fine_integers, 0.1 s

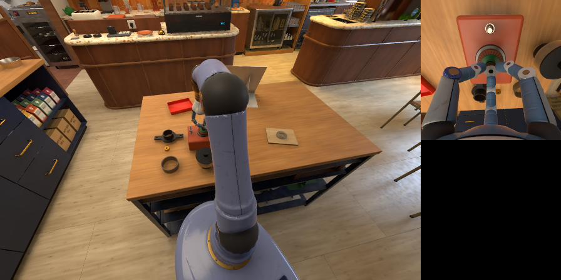R 520 -146 128, 0 0 -100, -59 81 0, 19, tips 0 -18 146, 16 9 146, -13 8 145. Base. Head -30 48. Camera 8 111 645, 58 -34 -74, -50 -86 0
51952,-14629,12812,9809,-29844,-15,1870,0,-1800,14598,1596,883,14628,-1337,843,14512,0,0,0,-5284,8347

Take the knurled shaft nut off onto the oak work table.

51918,-14622,12820,9736,-29872,-42,400,-100,-846,14146,393,37,13978,-340,493,14062,10,14,0,-5284,8348
